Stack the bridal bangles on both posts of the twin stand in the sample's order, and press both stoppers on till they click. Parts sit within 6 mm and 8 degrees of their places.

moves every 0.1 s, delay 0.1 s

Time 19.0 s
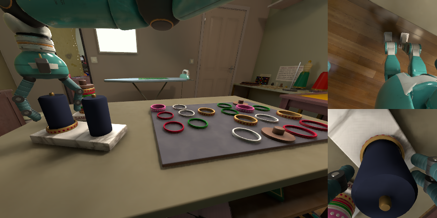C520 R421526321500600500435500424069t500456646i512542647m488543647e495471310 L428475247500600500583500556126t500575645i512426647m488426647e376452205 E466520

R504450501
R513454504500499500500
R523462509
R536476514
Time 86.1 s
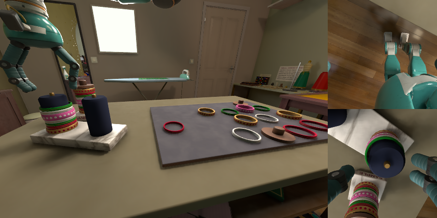C520 R425509321500600501413500450069t500457646i512543647m488542647e502461315 L428475247500600500583500556126t500575645i512426647m488426647e376452205 E466520

R553492504499497499500
R555502504500497499500
R556510503500497499500
R555514503
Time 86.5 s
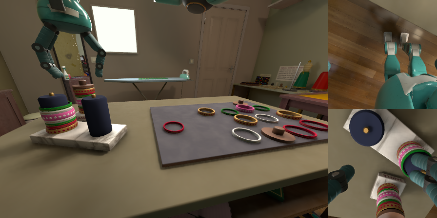C520 R447506323500600501416500446069t500457646i512543647m488542647e524463327 L428475247500600500583500556126t500575645i512426647m488426647e376452205 E466520

R554518504499498499500
R553520504499497500500
R552522503500497500500
R551523503500497499500
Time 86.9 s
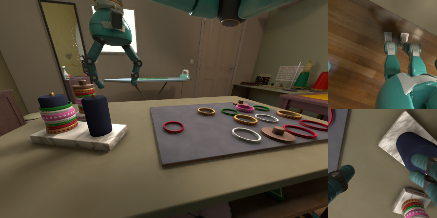C520 R470514324499600500418500443069t500457646i512543647m488542647e548467331 L428475247500600500583500556126t500575645i512426647m488426647e376452205 E466520

R549524504500497499500
R548526504500497499500
R547528503500497499500
R543529503500497500500
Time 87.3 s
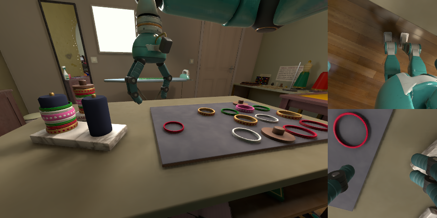C520 R492525326500600501421500439069t500457646i512543647m488542647e570470329 L428475247500600500583500556126t500575645i512426647m488426647e376452205 E466520

R532525502500498500500
R520519501
R509511501500499499500
hold
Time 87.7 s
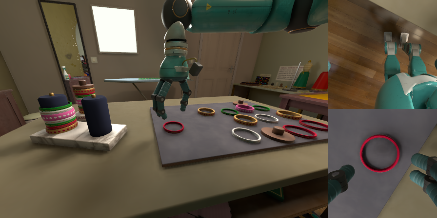C520 R504535327500600500422500437069t500457646i512543647m488542647e579471326 L428475247500600500583500556126t500575645i512426647m488426647e376452205 E466520

hold
hold
R499508502
R498516503
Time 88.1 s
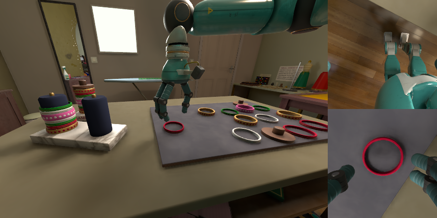C520 R504535327501600501423501437069t500457646i512543647m488542647e579472326 L428475247500600500583500556126t500575645i512426647m488426647e376452205 E466520

R498520502
R499519501
R500516500500500501500
R501512500
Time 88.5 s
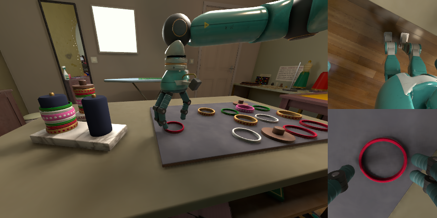C520 R503543328501600500423501437069t500457646i512543647m488542647e578476326 L428475247500600500583500556126t500575645i512426647m488426647e376452205 E466520

R500506500
hold
hold
R500501500
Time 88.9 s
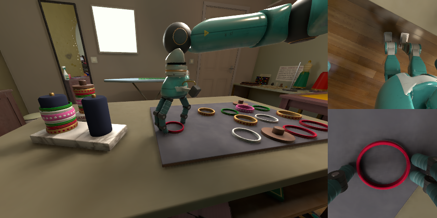C520 R503546328500600500423500437069t500456646i512542647m488542647e578476326 L428475247500600500583500556126t500575645i512426647m488426647e376452205 E466520

Rt500504500i500496500m500496500
Ri500495500m500495500
R500500500
Rt500505500i500495500m500495500
Rt500505500i500495500m500495500
Rt500500499i500500499m500495500
Rm500499500
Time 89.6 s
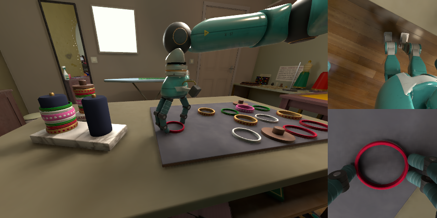C520 R504545328500600500423500437062t500459646i512538647m488537647e578476326 L428475247500600500583500556126t500575645i512426647m488426647e376452205 E466520

Rt500502499i500498499
Ri500498500
hold
hold
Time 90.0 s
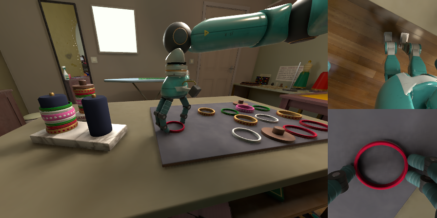C520 R504545328500600500423500437062t500458645i512538646m488537647e579476326 L428475247500600500583500556126t500575645i512426647m488426647e376452205 E466520

hold
hold
R500499500
hold
R500498500
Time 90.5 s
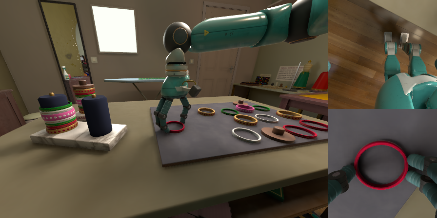C520 R504545328500600500423500437062t500458645i512538646m488537647e579476326 L428475247500600500583500556126t500575645i512426647m488426647e376452205 E466520

R500496500
R498489500
R495481499
R486471499
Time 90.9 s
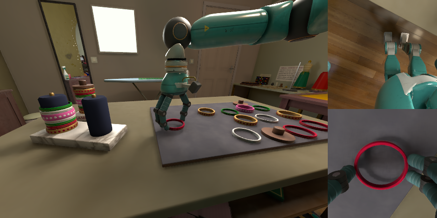C520 R503541327500600500423500437062t500458645i512538646m488537647e578474326 L428475247500600500583500556126t500575645i512426647m488426647e376452205 E466520

R476465498
R467464497e467490509
R462466497e461490509
R458469497499500500500
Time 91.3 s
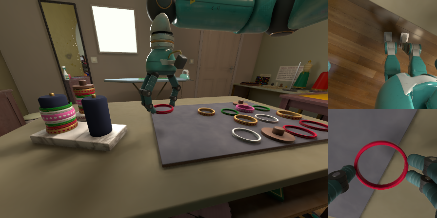C520 R490526326500600501423500437062t500458645i512538646m488537647e565471330 L428475247500600500583500556126t500575645i512426647m488426647e376452205 E466520

R456473496
R455475496
R454478496
R452481496
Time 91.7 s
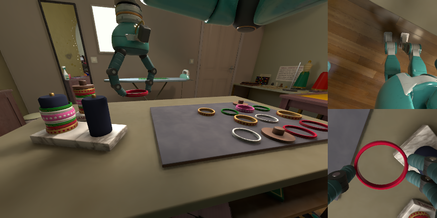C520 R470515325500600500423500437062t500458645i512538646m488537647e545468331 L428475247500600500583500556126t500575645i512426647m488426647e376452205 E466520

R451484496
R450487496
R449490497
R448495497
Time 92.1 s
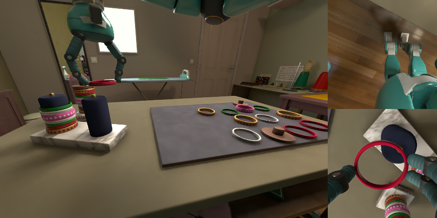C520 R449509323501600500422500437062t500458645i512538646m488537647e523465326 L428475247500600500583500556126t500575645i512426647m488426647e376452205 E466520

R448499496500500501500
R450504496
R454508497
R464509498
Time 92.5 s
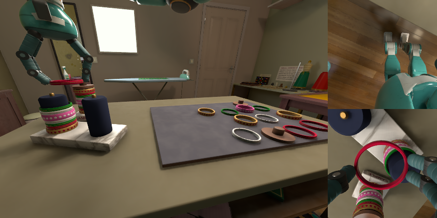C520 R428510321501600499423500437062t500458645i512538646m488537647e501463315 L428475247500600500583500556126t500575645i512426647m488426647e376452205 E466520

R475508499
R488506500
R496502500
hold
